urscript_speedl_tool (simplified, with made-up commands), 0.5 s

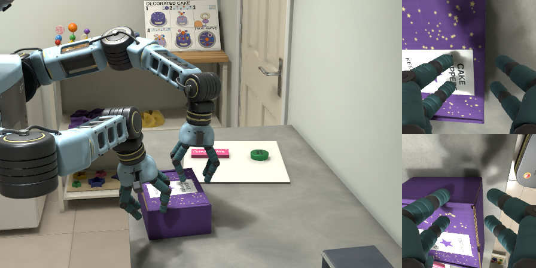R -115 592 1163, 21 96 21, -97 24 -11, 40, tips 19 -29 131, 19 28 131, -19 27 131, -19 -33 131. L -21 577 1305, -11 99 -1, 98 11 15, 46, tips 18 37 131, 19 -25 131, -19 -25 132, -19 35 132. Base. Camera 679, 0 34 94, 100 0 0

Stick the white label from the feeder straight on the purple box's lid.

right: speedl(in_tool([0.056, -0.063, -0.085, 0.00, 0.00, 0.00]), a=5)
right: rq_move(152)
right: set_thumb([0.000, 0.000, 0.000])
right: set_index([0.000, 0.000, 0.000])
right: set_middle([0.000, 0.000, 0.000])
right: set_ring([0.000, 0.012, 0.001])
left: speedl(in_tool([0.157, -0.038, -0.098, 0.03, 0.00, 0.00]), a=5)
left: rq_move(152)
left: set_thumb([0.000, -0.026, 0.003])
left: set_index([0.000, 0.000, 0.000])
left: set_middle([0.000, 0.000, 0.000])
left: set_ring([0.000, -0.030, 0.003])
set_base([0.000, 0.000, 0.000])
